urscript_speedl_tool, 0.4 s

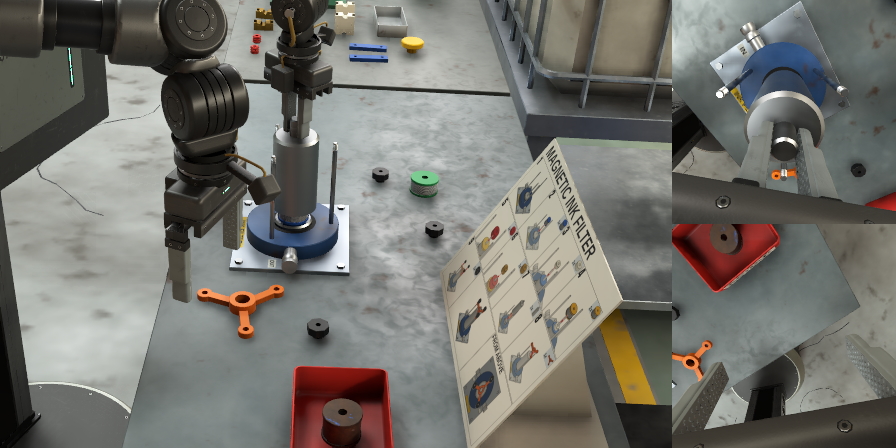R -116 664 966, 0 100 0, -38 0 -92, 110. L -27 729 1466, 0 100 0, 72 0 -70, 21. Base. Camera 947, 3 53 85, 100 -5 0

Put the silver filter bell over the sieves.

speedl(in_tool([0.000, 0.000, 0.000, 0.00, 0.00, 0.00]), a=5) # right
rq_move(0) # right
speedl(in_tool([-0.001, 0.000, 0.062, 0.00, 0.00, 0.00]), a=5) # left
rq_move(253) # left
set_base([0.000, 0.000, 0.000])
